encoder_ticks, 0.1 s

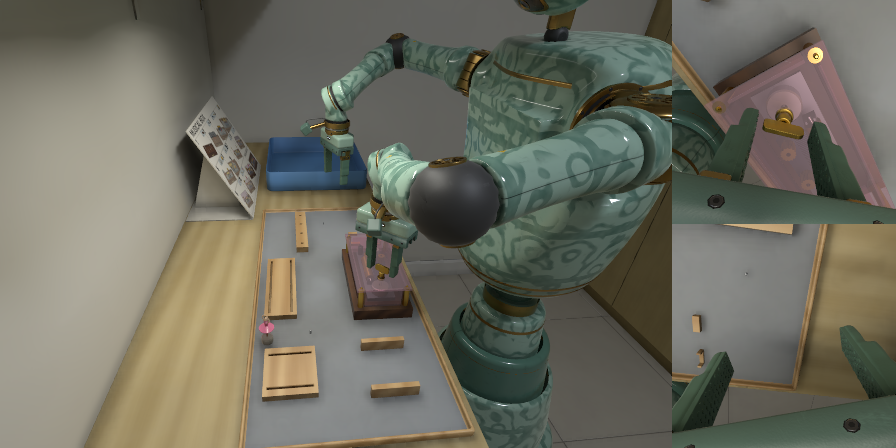R joints 113 68 -123 119 111 -85 54, 399 -334 139, 0 0 -100, 34 -94 0, 88. L joints 92 24 -106 120 104 -92 -8, 348 65 104, 0 1 -100, 73 -68 0, 42. Torso joints 339. Base. Camera 528 703 570, -11 -86 -49, -99 11 3
3329,2826,650,3403,3307,1085,2663,88,3095,2323,839,3412,3232,1004,1963,42,339,0,0,2048

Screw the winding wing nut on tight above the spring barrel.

3327,2825,650,3402,3305,1087,2662,88,3109,2320,823,3409,3233,1024,2251,42,340,0,0,2048
